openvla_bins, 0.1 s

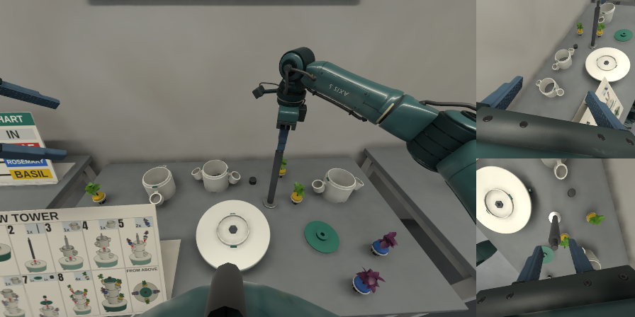R 129 -52 551, -1 75 66, 22 -64 73, 45. L -340 -58 342, 46 11 88, 42 85 -33, 110. Base. Camera 625, 0 -75 -66

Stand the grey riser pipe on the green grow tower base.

128 138 136 127 128 127 103 128 128 128 128 128 128 255 128 128 128
